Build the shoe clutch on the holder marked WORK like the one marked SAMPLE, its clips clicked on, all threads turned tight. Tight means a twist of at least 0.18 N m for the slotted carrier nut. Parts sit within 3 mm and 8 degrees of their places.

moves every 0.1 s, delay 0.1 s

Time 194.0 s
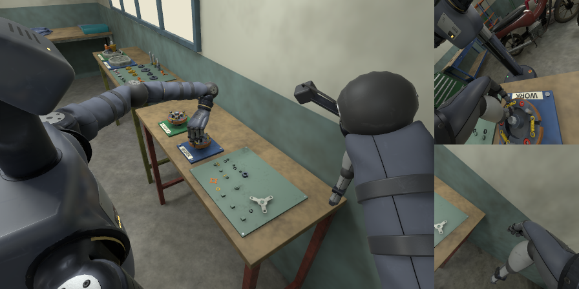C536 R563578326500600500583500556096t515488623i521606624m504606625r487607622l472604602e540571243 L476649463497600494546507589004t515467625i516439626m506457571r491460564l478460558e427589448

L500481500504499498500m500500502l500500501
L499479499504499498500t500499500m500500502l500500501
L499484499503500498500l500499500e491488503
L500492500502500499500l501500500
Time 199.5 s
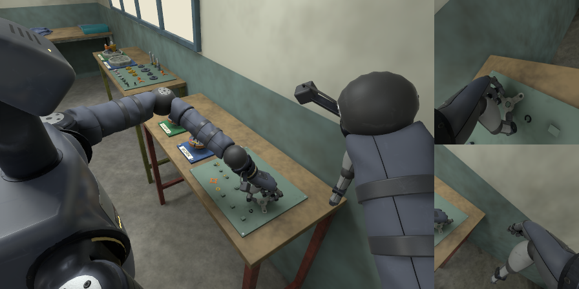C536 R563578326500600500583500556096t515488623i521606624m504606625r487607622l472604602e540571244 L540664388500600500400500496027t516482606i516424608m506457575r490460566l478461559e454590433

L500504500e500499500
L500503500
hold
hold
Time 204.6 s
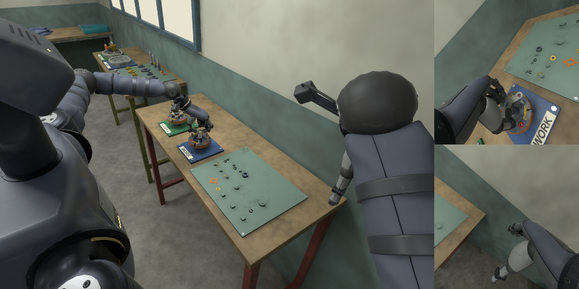C536 R563577326500600500583500556096t515488623i521606624m504606625r487607622l472604602e540571243 L481646469500600499400500494016t517475607i518433608m506456568r490459560l479460555e383579450

L500505501
hold
L500500500
hold
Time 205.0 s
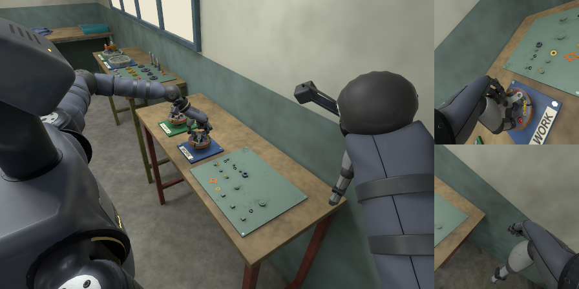C536 R563578326500600500583500556096t515488623i521606624m504606625r487607622l472604602e540571243 L481648470500600500400499494016t517475607i518433608m506456568r490459560l479460555e383580450

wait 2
L500500500499500500500
L500501500497500500500
hold
L500502501
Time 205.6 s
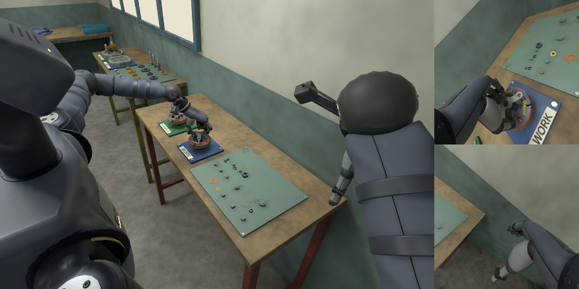C536 R563578326500600500583500556096t515488623i521606624m504606625r487607622l472604602e540571243 L481648470500600497400499494016t517475607i518433608m506456568r490459560l479460555e383580450

L500502500
hold
L500501499
L499502500
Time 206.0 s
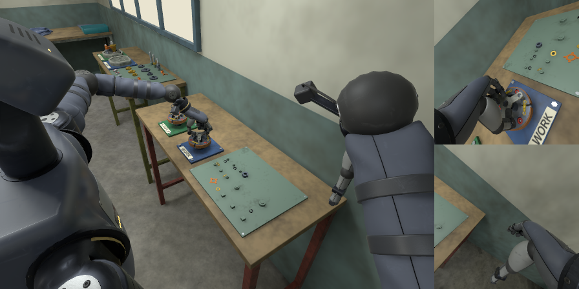C536 R563578326500600500583500556096t515488623i521606624m504606625r487607622l472604602e540571243 L481649470500600497400499494016t517475607i518433608m506456568r490459560l479460555e384580450

L499502500500499500500
L500501500
L500501500500501500500
L500501500500502500500
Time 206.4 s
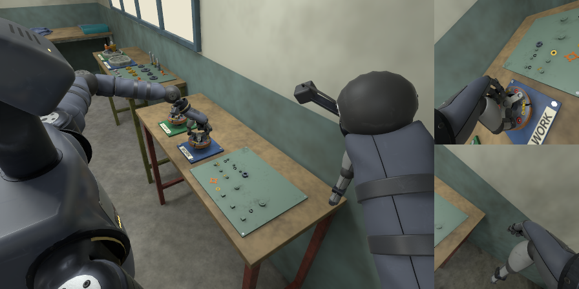C536 R563578326500600500583500556096t515488623i521606624m504606625r487607622l472604602e540571243 L481650470500600497400499493016t517475607i518433608m506456568r490459560l479460555e383580450

hold
L500500500500498500500
L500501500
L500501500500500500500
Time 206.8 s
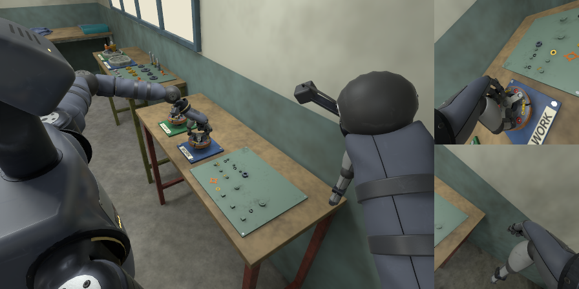C536 R563578326500600500583500556096t515488623i521606624m504606625r487607622l472604602e540571243 L481650470500600497400499493016t517475607i518433608m506456568r490459560l479460555e384580450

L500503500
L500504500
L500504500
L500504500
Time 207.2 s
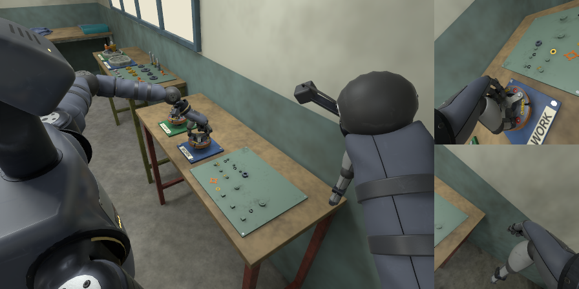C536 R563578326500600500583500556096t515488623i521606624m504606625r487607622l472604602e540571243 L481651470500600497400499493016t517475607i518433608m506456568r490459560l479460555e384581450

L500504500
L500503500
hold
hold
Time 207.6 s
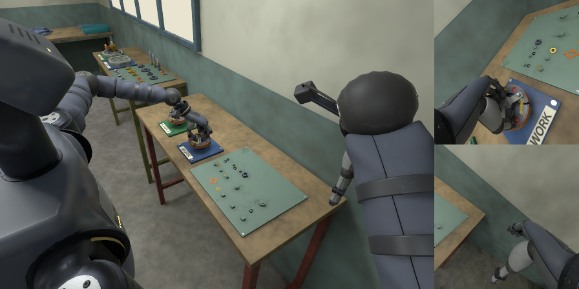C536 R563578326500600500583500556096t515488623i521606624m504606625r487607622l472604602e540571243 L481653470500600497400499493017t517476607i517432608m506456568r490459560l479460555e384581450

Lt499499499i500503499
Lt501500500i500501500
Lt500502500i500498500
Lt500503500i500497500
Lt499505500i499496500
Lt499506500i499493500m500500502r500500501l500500501
Lt499503500m500501504r500500502l500500502
Lm500501505
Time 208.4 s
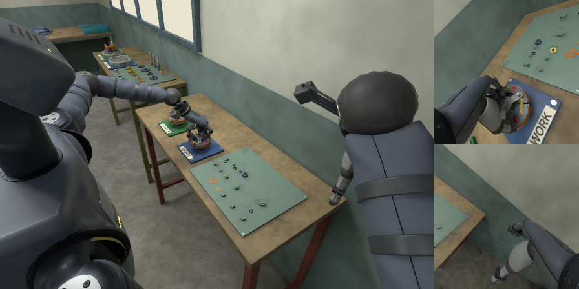C536 R563578326500600500583500556096t515488623i521606624m504606625r487607622l472604602e540571243 L481653470499600497400499493026t516482607i517426608m506456569r490459561l479460556e384581450

Lm500500504r500500502l500500502
Lr500500502l500500502
L500499500m500500502
L500497500m500500501r500500502
L500489499t501495500i500505500r500501502l501501502
